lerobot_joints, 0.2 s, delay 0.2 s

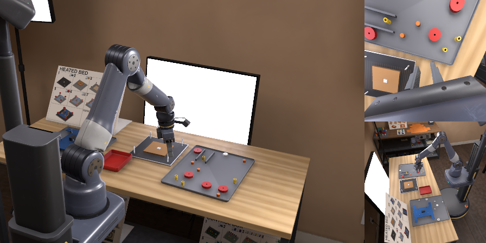R joints 13 39 90 -7 46 54, 512 -123 98, 7 -11 -99, -88 -48 -1, 29. Torso joints 499. Base. Camera -966 -744 976, 85 33 -42, 37 -93 3
{"j1.pos": 12.7, "j2.pos": 39.1, "j3.pos": 90.2, "j4.pos": -7.5, "j5.pos": 45.7, "j6.pos": 53.9, "grip.pos": 26, "t1.pos": 499.0, "forward.pos": 0.0, "left.pos": 0.0, "turn_left.pos": 0.0}

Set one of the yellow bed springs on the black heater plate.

{"j1.pos": 22.9, "j2.pos": 39.4, "j3.pos": 92.9, "j4.pos": -0.4, "j5.pos": 47.2, "j6.pos": 26.7, "grip.pos": 26, "t1.pos": 499.0, "forward.pos": 0.0, "left.pos": 0.1, "turn_left.pos": 0.0}
